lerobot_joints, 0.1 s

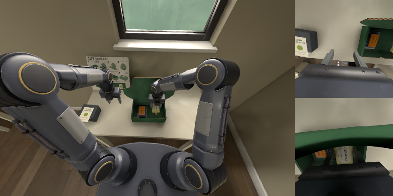R joints -22 48 1 99 -29 44 43, 447 -35 91, 0 0 -100, 4 -100 0, 56. L joints -28 21 -35 111 -11 50 5, 408 245 188, 0 0 -100, 4 -100 0, 62. Torso joints 525. Base. Head 3 54. Camera 46 5 749, 58 4 -81, 6 -100 0
{"right_j1.pos": -21.9, "right_j2.pos": 48.3, "right_j3.pos": 1.3, "right_j4.pos": 99.4, "right_j5.pos": -28.5, "right_j6.pos": 44.3, "right_j7.pos": 43.2, "right_grip.pos": 51, "left_j1.pos": -28.4, "left_j2.pos": 20.9, "left_j3.pos": -34.5, "left_j4.pos": 111.4, "left_j5.pos": -10.9, "left_j6.pos": 50.0, "left_j7.pos": 5.0, "left_grip.pos": 57, "t1.pos": 525.1, "forward.pos": 0.0, "left.pos": 0.0, "turn_left.pos": 0.0, "pan.pos": 3.5, "tilt.pos": 54.0}

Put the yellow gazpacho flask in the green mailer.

{"right_j1.pos": -21.5, "right_j2.pos": 55.4, "right_j3.pos": -1.3, "right_j4.pos": 98.8, "right_j5.pos": -30.8, "right_j6.pos": 37.1, "right_j7.pos": 44.7, "right_grip.pos": 45, "left_j1.pos": -28.4, "left_j2.pos": 20.9, "left_j3.pos": -34.5, "left_j4.pos": 111.4, "left_j5.pos": -10.9, "left_j6.pos": 50.0, "left_j7.pos": 5.0, "left_grip.pos": 57, "t1.pos": 525.2, "forward.pos": 0.1, "left.pos": -0.1, "turn_left.pos": 0.0, "pan.pos": 3.4, "tilt.pos": 54.0}
